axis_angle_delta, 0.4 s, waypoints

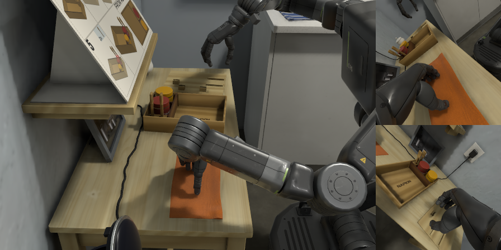R 482 -225 139, 0 0 -100, 98 20 0, 45, tips 15 17 125, 21 77 125, 4 77 125, -12 78 121, -28 80 109. L 545 250 19, -1 1 -100, 3 100 1, 70, tips 15 -4 125, 21 -89 126, 4 -89 125, -13 -89 121, -27 -92 108. Base. Camera 542 985 641, 3 -85 -53, -100 -4 0

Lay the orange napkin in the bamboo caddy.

right position: -0.1 0.0 -0.1; gripper: 4.6; thumb: 0.0 0.0 0.0; index: 0.0 0.0 0.0; middle: 0.0 0.0 0.0; ring: 0.0 0.0 0.0; little: 0.0 0.0 0.0
left position: 0.0 0.0 -0.4; gripper: 7.0; thumb: 0.0 0.0 0.0; little: 0.0 0.0 0.0
base: 0.0 0.0 0.0
